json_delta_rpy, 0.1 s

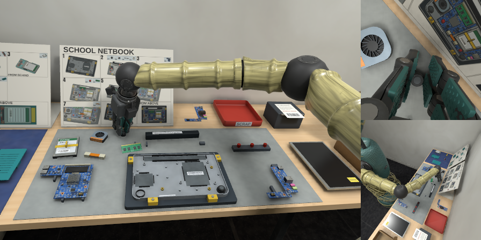R 905 77 31, 30 10 -95, 33 -94 0, 19. Camera 135 186 540, 78 -35 -52, -36 -93 8

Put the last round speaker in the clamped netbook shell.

{"arm": {"grip": 0.11}}
